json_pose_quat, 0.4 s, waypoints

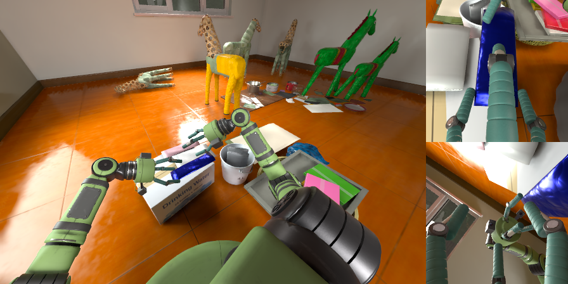R 495 -295 320, 55 62 -56, -54 -25 -80, 79. L 478 -206 255, -30 -85 -44, -84 2 54, 74. Head -43 39. Camera 112 -59 703, 56 -53 -63, -68 -73 0
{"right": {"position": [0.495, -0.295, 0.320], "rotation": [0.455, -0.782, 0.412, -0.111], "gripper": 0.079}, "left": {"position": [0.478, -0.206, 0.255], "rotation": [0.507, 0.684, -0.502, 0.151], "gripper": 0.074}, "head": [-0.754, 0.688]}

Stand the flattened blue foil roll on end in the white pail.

{"right": {"position": [0.410, -0.321, 0.337], "rotation": [0.577, -0.751, 0.309, -0.079], "gripper": 0.088}, "left": {"position": [0.456, -0.178, 0.278], "rotation": [0.630, 0.609, -0.467, 0.117], "gripper": 0.071}, "head": [-0.754, 0.702]}
